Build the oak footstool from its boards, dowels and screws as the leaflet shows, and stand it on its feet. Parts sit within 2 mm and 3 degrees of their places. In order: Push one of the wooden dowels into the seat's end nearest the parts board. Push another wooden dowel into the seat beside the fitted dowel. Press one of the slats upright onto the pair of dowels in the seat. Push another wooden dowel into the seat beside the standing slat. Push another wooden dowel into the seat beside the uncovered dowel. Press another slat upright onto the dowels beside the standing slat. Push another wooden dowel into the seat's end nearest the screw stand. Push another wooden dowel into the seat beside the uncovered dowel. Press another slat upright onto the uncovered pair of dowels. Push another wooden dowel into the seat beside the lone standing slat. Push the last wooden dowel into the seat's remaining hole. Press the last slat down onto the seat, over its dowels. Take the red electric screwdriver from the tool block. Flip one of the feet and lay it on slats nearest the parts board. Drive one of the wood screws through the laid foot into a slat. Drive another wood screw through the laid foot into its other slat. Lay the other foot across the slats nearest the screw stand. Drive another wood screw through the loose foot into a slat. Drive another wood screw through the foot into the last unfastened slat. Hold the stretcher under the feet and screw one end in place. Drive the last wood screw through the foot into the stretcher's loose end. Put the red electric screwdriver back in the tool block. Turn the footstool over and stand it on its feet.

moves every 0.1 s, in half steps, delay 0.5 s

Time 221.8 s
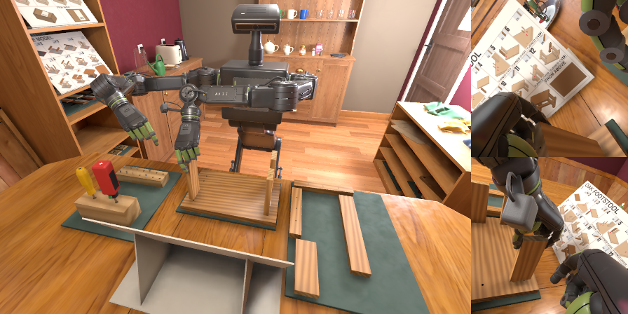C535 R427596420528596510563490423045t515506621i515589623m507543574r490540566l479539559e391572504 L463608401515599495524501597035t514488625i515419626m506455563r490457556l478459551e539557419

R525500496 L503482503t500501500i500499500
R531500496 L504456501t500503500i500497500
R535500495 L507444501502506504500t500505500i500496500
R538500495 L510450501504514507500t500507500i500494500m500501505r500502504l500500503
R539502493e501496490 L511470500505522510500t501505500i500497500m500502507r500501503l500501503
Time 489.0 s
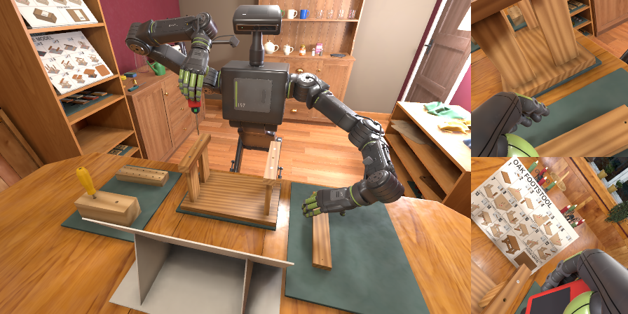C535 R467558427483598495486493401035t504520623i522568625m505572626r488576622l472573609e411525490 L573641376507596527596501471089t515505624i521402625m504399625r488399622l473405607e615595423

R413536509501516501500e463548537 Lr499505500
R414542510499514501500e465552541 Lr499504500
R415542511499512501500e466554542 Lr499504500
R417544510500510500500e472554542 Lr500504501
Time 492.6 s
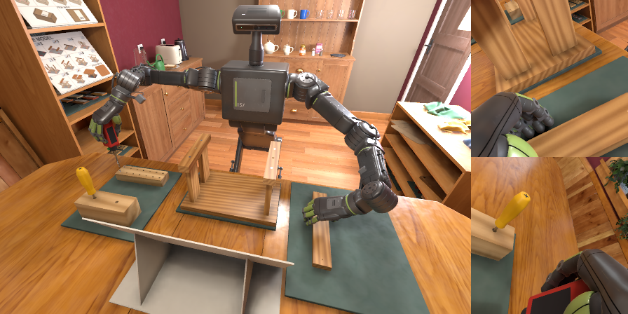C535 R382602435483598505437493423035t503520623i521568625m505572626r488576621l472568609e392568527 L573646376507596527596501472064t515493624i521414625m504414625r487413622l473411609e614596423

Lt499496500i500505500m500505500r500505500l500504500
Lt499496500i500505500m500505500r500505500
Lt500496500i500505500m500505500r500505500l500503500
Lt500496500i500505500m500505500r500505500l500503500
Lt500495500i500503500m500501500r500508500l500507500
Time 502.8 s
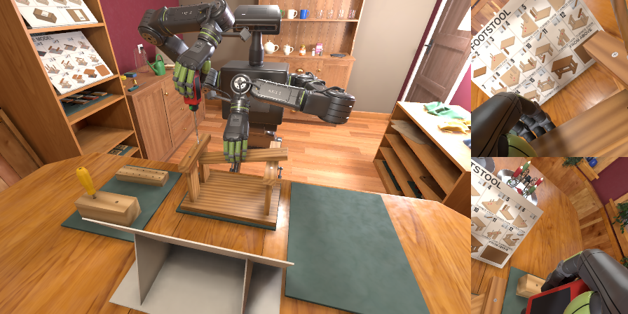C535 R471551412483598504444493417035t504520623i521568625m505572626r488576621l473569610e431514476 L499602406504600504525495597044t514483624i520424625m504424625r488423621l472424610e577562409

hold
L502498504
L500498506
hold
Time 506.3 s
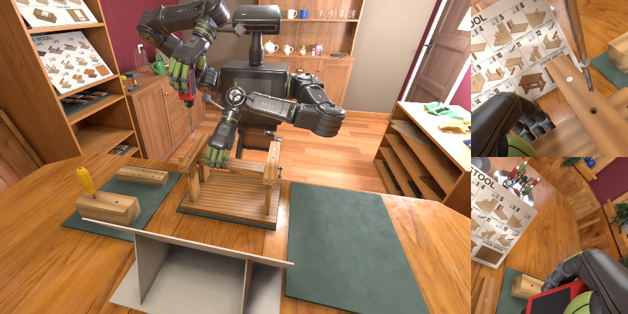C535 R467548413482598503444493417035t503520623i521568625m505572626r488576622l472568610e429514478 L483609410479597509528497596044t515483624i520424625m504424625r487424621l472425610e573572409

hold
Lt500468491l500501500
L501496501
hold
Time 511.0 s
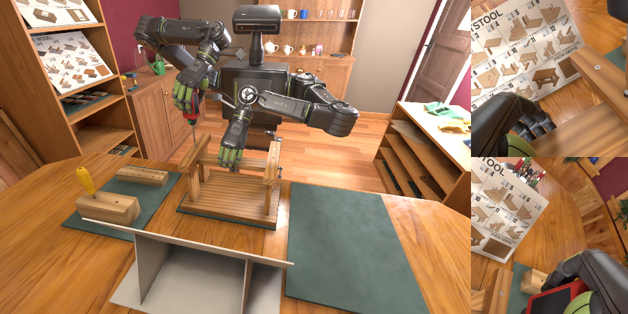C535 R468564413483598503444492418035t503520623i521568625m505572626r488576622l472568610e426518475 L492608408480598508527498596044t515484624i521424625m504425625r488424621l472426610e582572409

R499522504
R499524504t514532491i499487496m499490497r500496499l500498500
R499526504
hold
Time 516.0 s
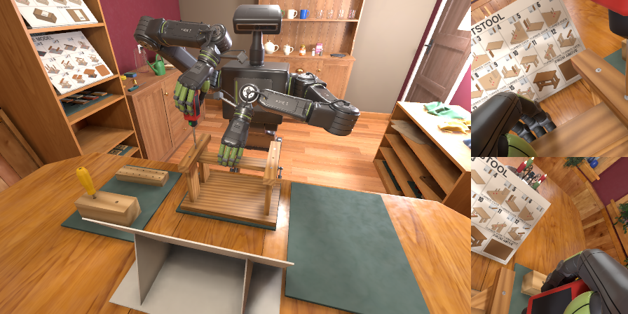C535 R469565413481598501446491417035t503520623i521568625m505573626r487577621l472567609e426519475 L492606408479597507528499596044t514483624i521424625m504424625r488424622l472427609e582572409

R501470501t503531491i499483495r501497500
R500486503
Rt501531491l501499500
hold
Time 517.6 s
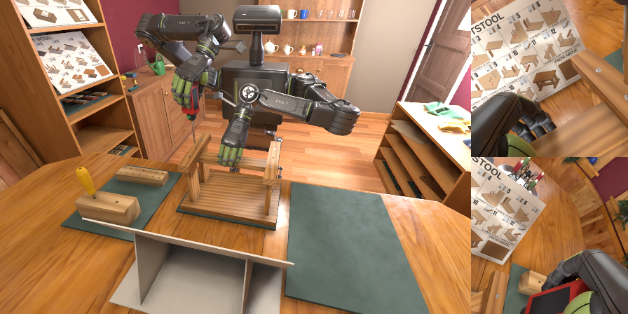C535 R468559413483598503444493418036t506520623i521569625m504572626r488575622l474566609e427517476 L492606408479597507528499596044t514484624i521425625m504425625r488425621l472427609e583571409

R409524536e438554563 L504498501t501515499i500484500m500485500r500486500l500482498
R415536535501504501500e447556557 L504486501t500510500i500489500m500490501r500489500
R416544534501510501500e457556555 L504472501t500504501
R418546532500512500500e462560555 L503450500t500499500m500499500
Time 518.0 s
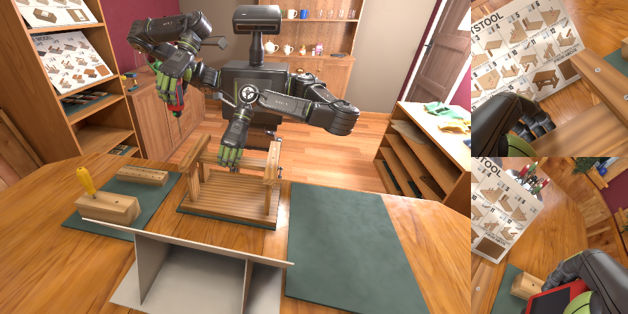C535 R451558417483599502456494410036t504520623i521568625m504572626r488576622l473567609e412525488 L491607408479597507528499596050t514487624i521422625m504422625r488423622l472424610e582572409

R419544534500512500500e468560555 L506430500
R418546535500512500500e473562555 L523420496t500499500
R418546535500512503500e478564556 L544426491
R419546534500512503500e483564556 L572452485
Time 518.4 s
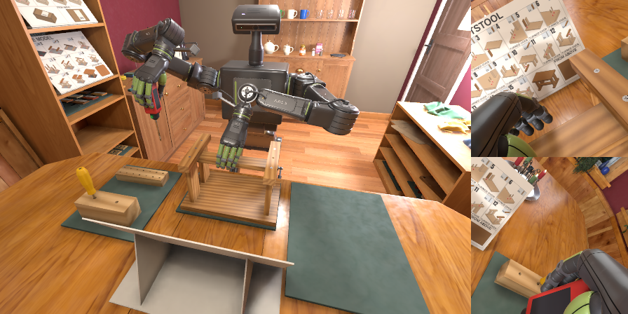C535 R430566425483599503455495411035t503520623i522568625m504572626r488576622l472567609e399537502 L491604408479598507527499596076t515500624i521408625m504409626r487409622l472407608e582570409

R418546532500512500500e489562556 L594480479
R419544531500512500500 L602494475
R420546532500512503500 L604494477
R430552528500510503500 L603494478
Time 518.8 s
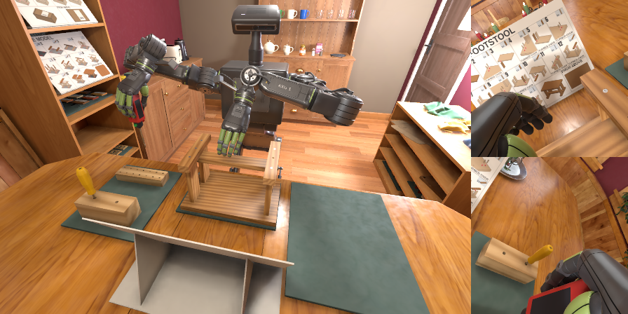C535 R411577432484599504447495415035t503520623i522568625m504572626r488576622l472567609e393551515 L496589407479598507527499596075t515498624i521408625m504409625r487408622l472406608e586562410

R444554522500508500500 L601494477
R464552513 L601496477
R482544505 L598494477
R496524502 L587496480
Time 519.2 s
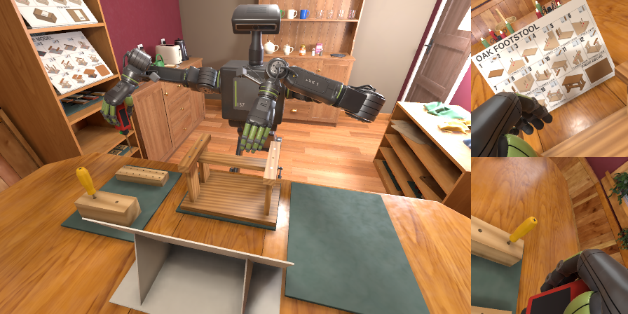C535 R393588439484599505440495420035t503520623i522568625m504572626r488576622l472567609e392564526 L517586402479597507527499596074t515498624i521408625m504409625r487408622l472406608e607564415

L569496485
L539496493
L513498498
Le503494503
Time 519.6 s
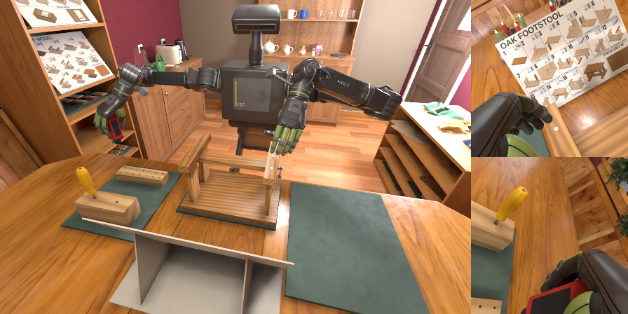C535 R383601442485599506437495422035t503520623i522568625m504572626r488576622l472567609e393571533 L538585396479597507528499596074t515498624i521408625m504409625r487408622l472406608e626568426

hold
hold
hold
hold
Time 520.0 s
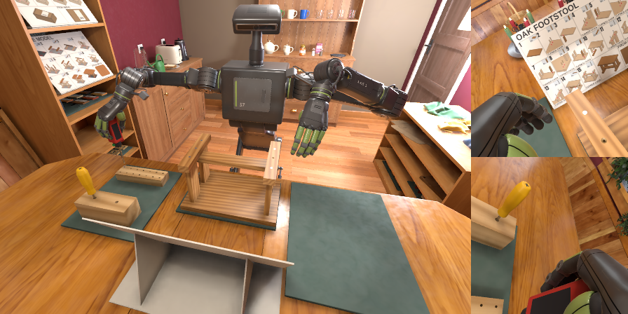C535 R383602442484599506437495422035t503520623i522568625m504572626r488576622l472567609e393572533 L548585394479597507528499596074t515498624i521408625m504409625r487408622l472406608e633569432

R504494501
R506494500
hold
Rt504531491i499487496m501491497r500496499l501499500
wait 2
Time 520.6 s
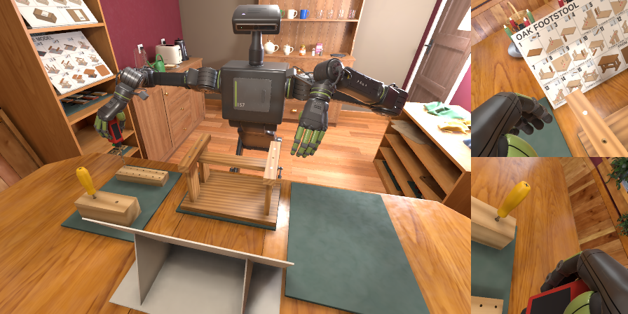C535 R383602442484599506437495422035t503520623i522568625m504572626r488576622l472567609e393572533 L547585394479598507527499596074t515498624i521408625m504409625r487408622l472406608e633568433

Le496508496
Le493522490
Re499498499 Le485536486
Le484542485
Le480542484
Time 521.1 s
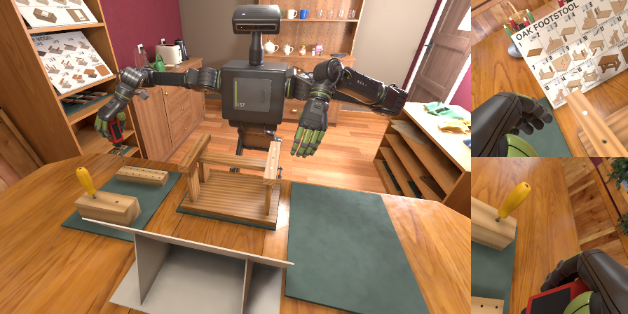C535 R384601442484599506437495422035t503520623i522568625m505572626r488576622l473567609e393571533 L547585394479598507527499596074t515498624i521408625m504409625r487408622l472406608e633568433

Le475544482
Le473546483
Le465548481
Le458548480
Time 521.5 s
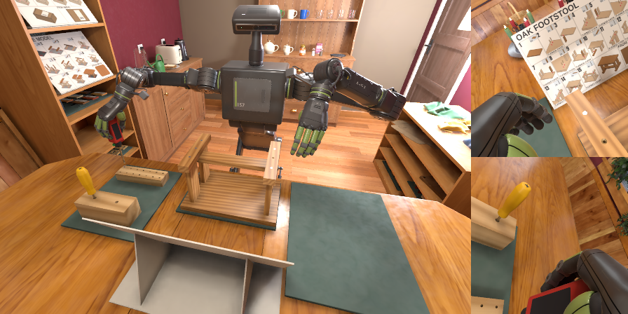C535 R384601442484599506437495422035t503520623i522568625m506572626r488576622l473567609e393571533 L547585394479597507527499596074t515498624i521408625m504409625r487408622l472406608e630574430

L501498501e455550480
L503498503501500501500e457548484
R501496501497502503500 L514510505502500510500e499538513
R503498503 L529524510503502520500e553528549
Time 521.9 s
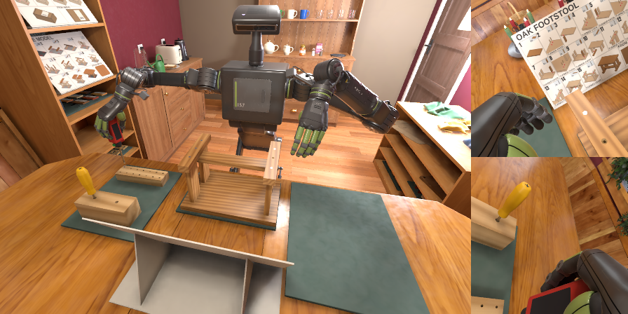C535 R384601442484599506437495422035t503520623i522568625m506572626r488576622l473567609e393571533 L547585394479597507527499596074t515498624i521408625m504409625r487408622l472406608e624584426

R504500504497500503500 L540532518505504527500e580530578
R503500503 L543536521507504531500
R499502501 L542538520507502534500
R497504500 L539536517507502531500
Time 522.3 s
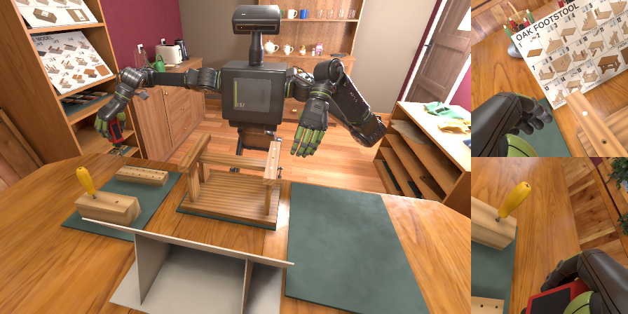C535 R384601442484599506437495423035t503520623i522568625m506572626r488576622l473567609e393572533 L547585394477597508528498596074t515498624i521408625m504409625r487408622l472406608e618594425

R499502499 L536536517505504530500
R500502500 L536540517507504534500
R501504501 L536548517508502535500
R503504500 L527550515508502535500e473578579
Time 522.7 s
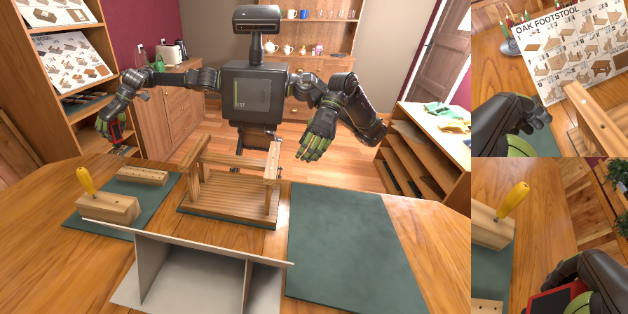C535 R384602442483598504437492423035t503520623i522568625m506572626r488576622l473567609e393572534 L555592398458590512530501595074t515498624i521408625m504409625r487408622l472406608e635602444

R503506500 L513552512507504534500
Rt505531491l500500501 L496552510507504534500
R500500500 L483554506508502532500
R499486501 L478556506508502532500
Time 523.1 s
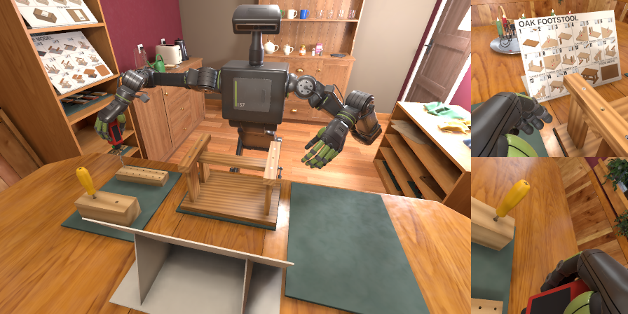C535 R383604442483598504437492423035t503520623i522568625m506572626r488576622l473567609e393573534 L562600402438576517532504595074t515498624i521408625m504409625r487408622l472406608e637616464

R500470500 L475556506507504534500
R500456500 L472556507505504532500
R503450500 L469554510507502528500
R503448500 L461540513505502518500
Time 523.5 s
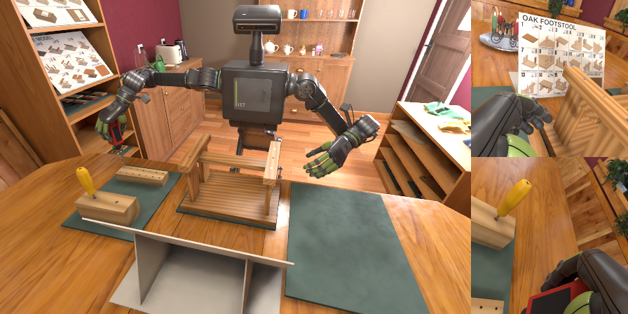C535 R383604442482598504437492423035t503520623i522568625m506572626r488576622l473567609e393573534 L563611404421556522532508594074t515498624i521408625m504409625r487408622l472406608e627631477

R503452500 L454526514500502508500
R503472500 L472512509500500503500
R501488499 L493502502
hold
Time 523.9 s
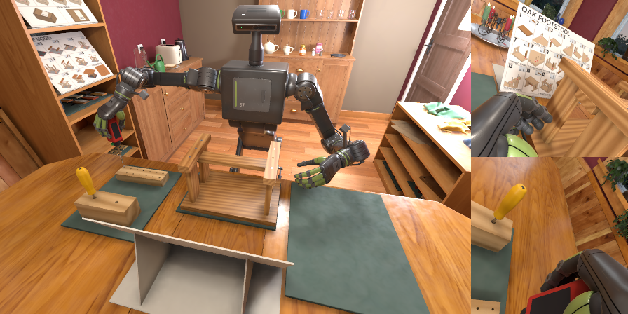C535 R383598442483598504437492423035t504520623i522568625m506572626r488576622l473567610e393571532 L556623406410534527532511594074t515498624i521408625m504409625r487408622l472406608e615640486

R503496500 L503498500
hold
hold
hold
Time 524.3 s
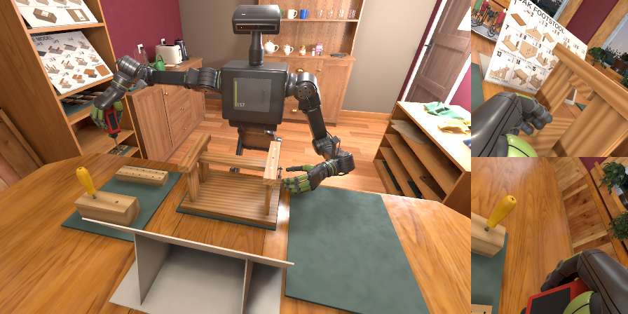C535 R383591442483598504437492423035t504520623i522568625m506572626r488576622l473567610e392569531 L549627408408528528532512594074t515498624i521408625m504409625r487408622l472406608e610643488

R501498499
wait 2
R504498501
R511516500
R516536498503500500500
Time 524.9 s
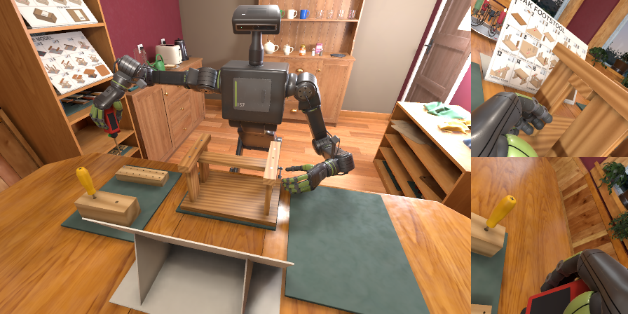C535 R383591442483598504437492423035t504520623i522568625m506572626r488576622l473567610e392570531 L549627408408528528532512594074t515498624i521408625m504409625r487408622l472406608e611643488

R508542500
R500536500
R500522500
hold
hold
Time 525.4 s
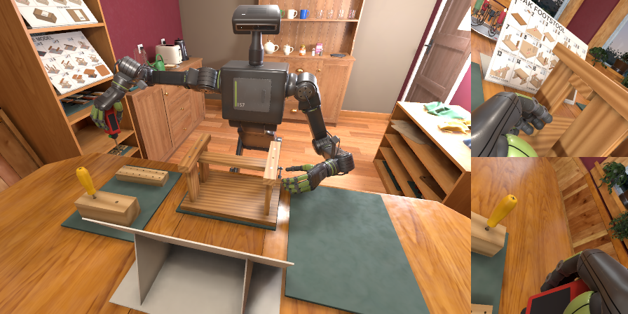C535 R384594442483598504437492423035t504520623i522568625m506572626r488576622l473567610e392570531 L549627408408528528532512594074t515498624i521408625m504409625r487408622l472406608e611643488

hold
hold
hold
R501494499
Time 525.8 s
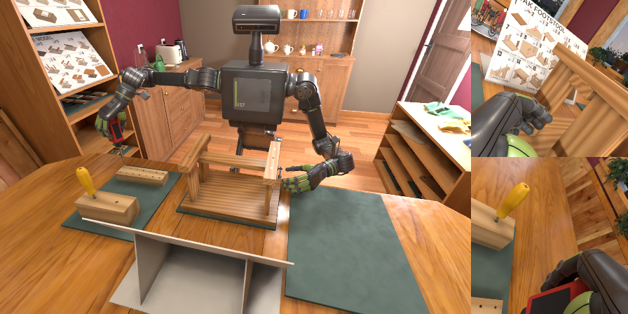C535 R384602442483598505437493423035t504520623i522568625m506572626r488576622l473567610e393571533 L549627408408528528532512594074t515498624i521408625m504409625r487408622l472406608e611643488

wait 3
R500498500
R499500499
R497502497
R499504499
R499504499
R499502501
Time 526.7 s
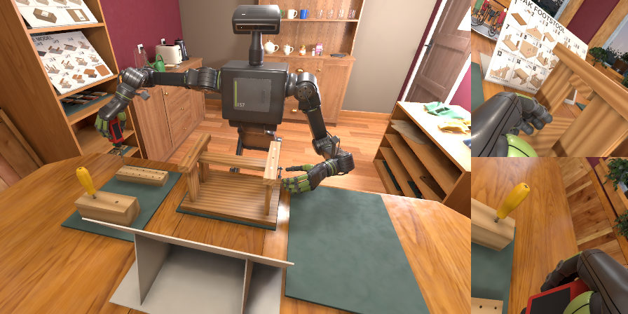C535 R384601442483598505437493423035t504520623i522568625m506572626r488576622l473567610e393571533 L549627408408528528532512594074t515498624i521408625m504409625r487408622l472406608e611643488

R500502500
R503504500
R503504500
R503504500m499492498l501500499
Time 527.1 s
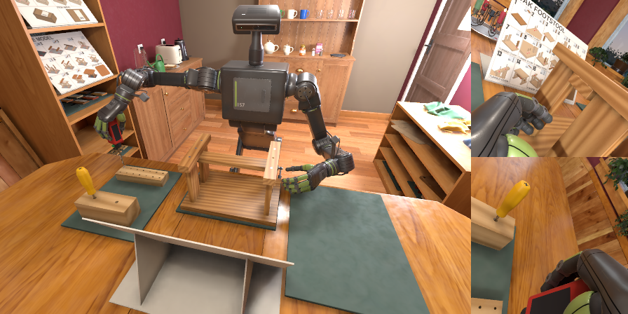C535 R383603442483598505437493423035t504520623i522568625m506572626r488576622l473567610e393572533 L549627408408528528532512594074t515498624i521408625m504409625r487408622l472406608e611643488

hold
hold
R500488500
R500470500
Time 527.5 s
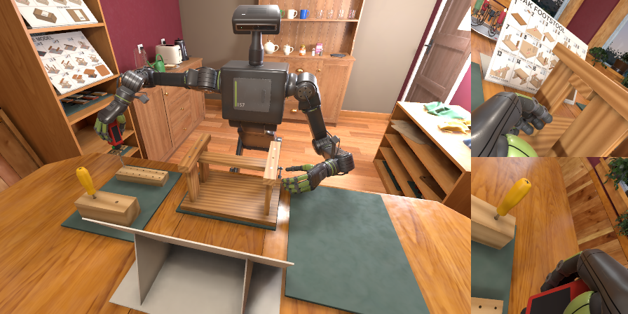C535 R383604442483598505437493423035t504520623i522568625m506572626r488576622l473567610e393572533 L549627408408528528532512594074t515498624i521408625m504409625r487408622l472406608e611643488

R501454499
R503452500
R504448501
R503450500
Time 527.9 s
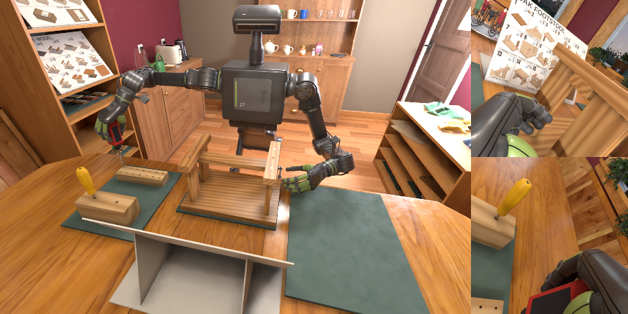C535 R383604442483598505437493423035t504520623i522568625m505572626r488576622l473567609e393572533 L549627408408528528532512594074t515498624i521408625m504409625r487408622l472406608e611643488

R501468499
hold
hold
hold
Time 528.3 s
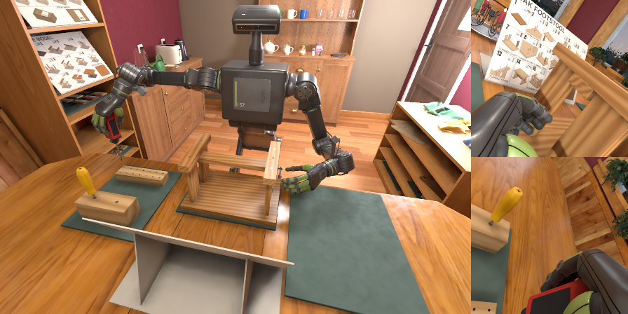C535 R383594442483598505437493423035t504520623i522568625m505572626r488576622l473567609e392570531 L549627408408528528532512594074t515498624i521408625m504409625r487408622l472406608e611643488

hold
hold
Rl499500500
hold
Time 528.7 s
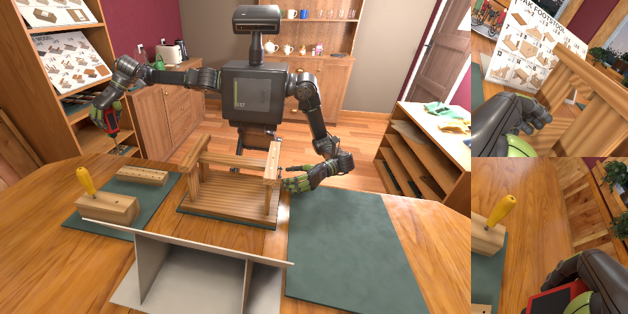C535 R383591442483598505437493423035t504520623i522568625m505572626r488576622l473567609e392569530 L549627408408528528532512594074t515498624i521408625m504409625r487408622l472406608e611643488

R508510500
R517530499
R514542500499500501500
R503544500
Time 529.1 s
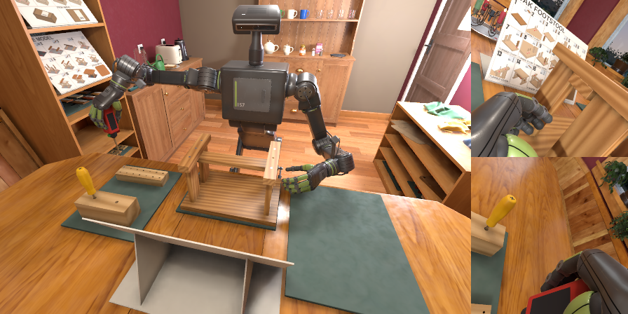C535 R383591442483598505437493423035t504520623i522568625m505572626r488576622l473567609e392569530 L549627408408528528532512594074t515498624i521408625m504409625r487408622l472406608e611643488

R497530500
R500510500
Rl501499500
hold
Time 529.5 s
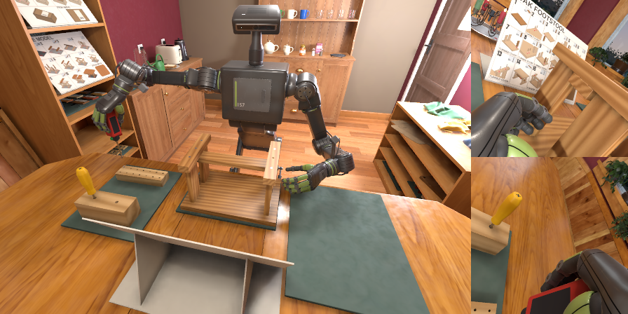C535 R385597442483598505437493423035t504520623i522568625m505572626r488576622l472567609e392570532 L549627408408528528532512594074t515498624i521408625m504409625r487408622l472406608e611643488

hold
R500496500
R499498499501500499500
R499500499
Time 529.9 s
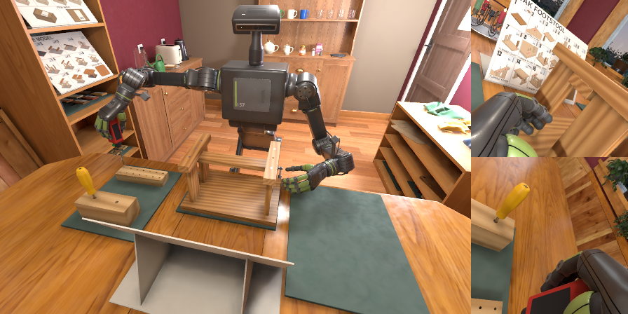C535 R384602442482598505437492423035t504520623i522568625m505572626r488576622l473566609e393571533 L549627408408528528532512594074t515498624i521408625m504409625r487408622l472406608e611643488

R499502499500500500500
R497502500
R497502500
R500504500
R503504500
R503504500
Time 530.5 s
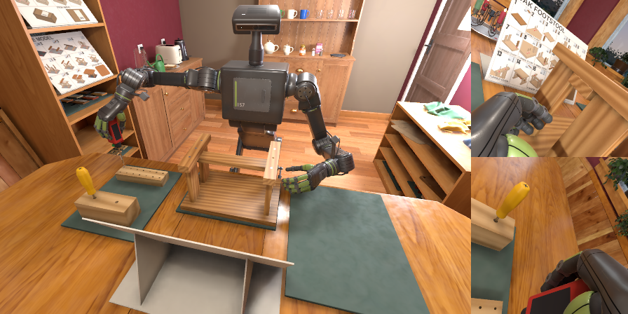C535 R383602442483598505437493423035t504520623i522568625m505572626r488576622l473566609e393571533 L549627408408528528532512594074t515498624i521408625m504409625r487408622l472406608e611643488

R503504500
R503502500
hold
R501490499
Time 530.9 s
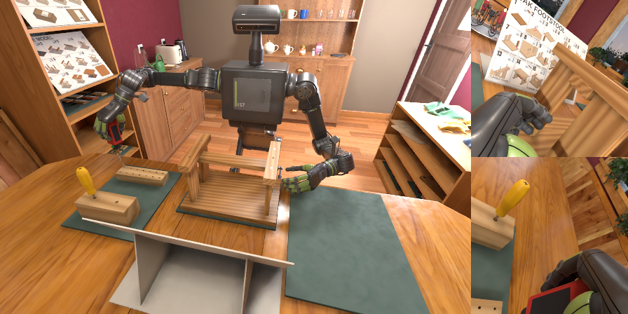C535 R383604442483598505437493423035t504520623i522568625m505572626r488576622l473566609e393572533 L549627408408528528532512594074t515498624i521408625m504409625r487408622l472406608e611643488

R501474499
R501458499
R503452500
R504450501
